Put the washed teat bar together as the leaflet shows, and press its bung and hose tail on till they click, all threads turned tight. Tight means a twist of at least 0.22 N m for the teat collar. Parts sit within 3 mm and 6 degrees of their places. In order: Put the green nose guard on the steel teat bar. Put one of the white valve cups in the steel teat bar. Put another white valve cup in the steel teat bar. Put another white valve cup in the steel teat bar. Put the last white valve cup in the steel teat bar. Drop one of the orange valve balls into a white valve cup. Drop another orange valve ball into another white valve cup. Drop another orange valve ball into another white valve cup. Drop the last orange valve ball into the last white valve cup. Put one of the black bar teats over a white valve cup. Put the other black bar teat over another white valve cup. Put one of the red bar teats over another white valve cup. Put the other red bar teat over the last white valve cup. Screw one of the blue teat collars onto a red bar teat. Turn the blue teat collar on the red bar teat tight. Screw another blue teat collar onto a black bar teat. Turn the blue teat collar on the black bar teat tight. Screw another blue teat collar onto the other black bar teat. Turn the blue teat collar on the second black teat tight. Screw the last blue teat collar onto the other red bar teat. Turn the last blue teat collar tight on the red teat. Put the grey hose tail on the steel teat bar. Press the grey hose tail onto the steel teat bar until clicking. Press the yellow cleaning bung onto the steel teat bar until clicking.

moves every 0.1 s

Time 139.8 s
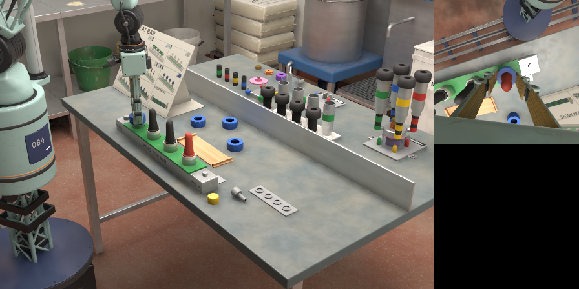C528 R426710702500600500480500598055e393512704

R500500500500500500508
hold
hold
R500500500500492500500
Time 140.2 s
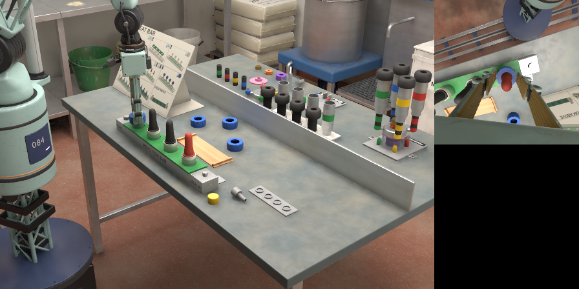C528 R426710702500600500480500598063e393512704

R501501500500476500500
R501501499500464500500
R501500499500460500500
R500499500500459500500
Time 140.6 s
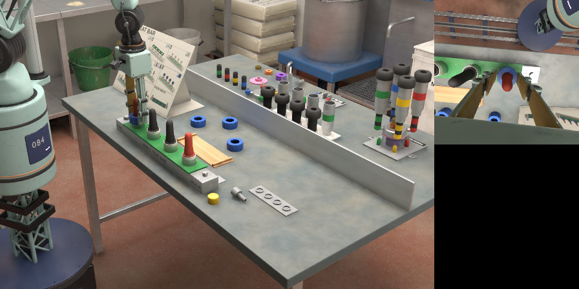C528 R426710702500600500438500579063e394512704

R500500500500459500500
R500501500500459500500
R500500500500459500500
R500500500500459500500
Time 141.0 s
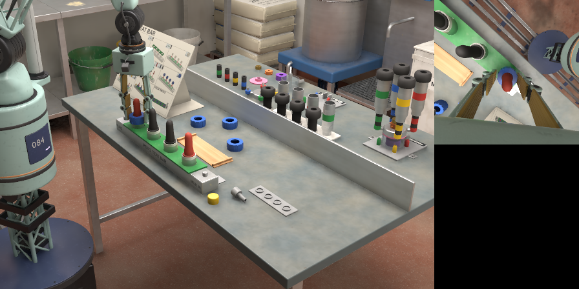C528 R426710702500600500404500528063e394512704

R500500500500460500500
R500500500500460500500
R499500500500459500500
R500500500500460500500
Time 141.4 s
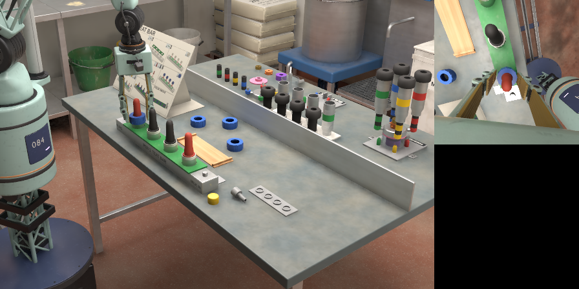C528 R426710702500600500405500468063e394512704

R500500500500459500500
R500500500500459500500
R500500500500459500500
R500500500500460500500
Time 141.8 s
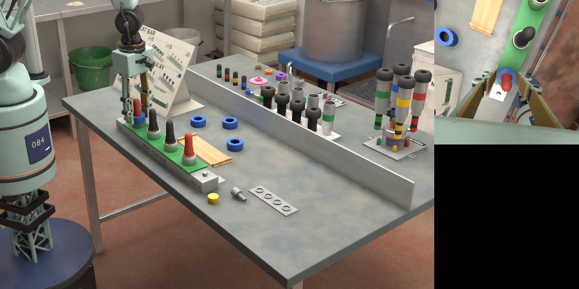C528 R426710702500600500442500419063e394512704

R500500500500460500500
R500500500500460500500
R500500500500460500500
R500500500500459500500
